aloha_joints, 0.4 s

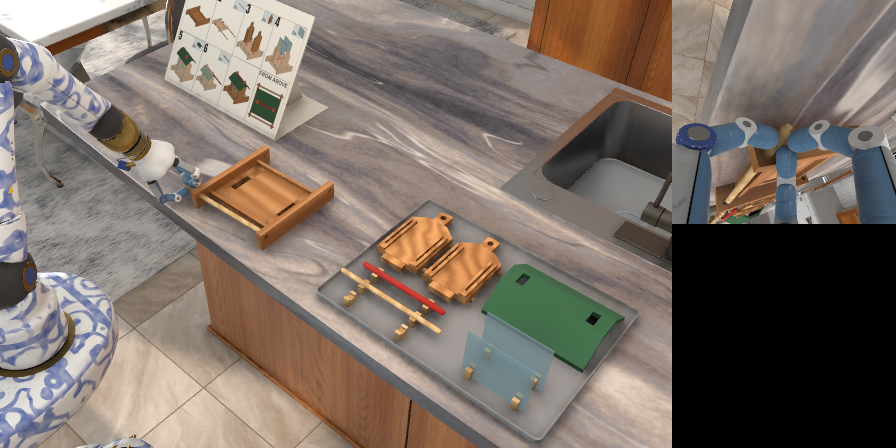R joints -36 20 -12 125 -61 26 85, 513 88 944, 50 -27 -83, 85 -1 52, 8, tips 0 -14 133, 9 7 132, -8 7 132. Torso joints 530. Base. Camera -200 -955 1941, 56 49 -67, 66 -75 0
[-0.634, 0.349, -0.216, 2.187, -1.067, 0.461, 1.476, 0.06, 0.000, -0.014, 0.133, 0.009, 0.007, 0.132, -0.008, 0.007, 0.132, 0.530, 0.000, 0.000, 0.000]

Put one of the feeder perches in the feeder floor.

[-0.654, 0.384, -0.204, 2.146, -1.038, 0.548, 1.464, 0.03, 0.000, -0.011, 0.131, 0.009, 0.004, 0.130, -0.009, 0.006, 0.131, 0.530, 0.000, 0.000, 0.000]
